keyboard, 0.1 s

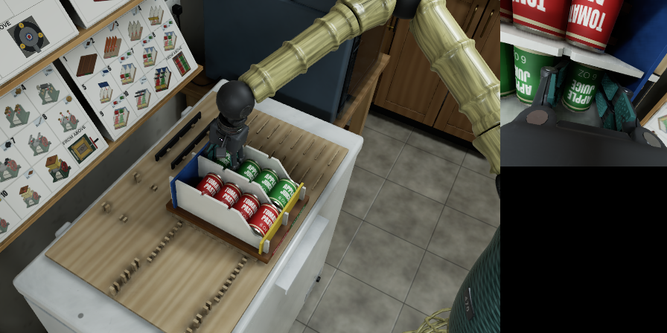R -35 941 840, -13 99 8, -85 -15 50, 57. Camera 1884, 3 75 66, 100 -4 0

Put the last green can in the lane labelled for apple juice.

> d1 r10
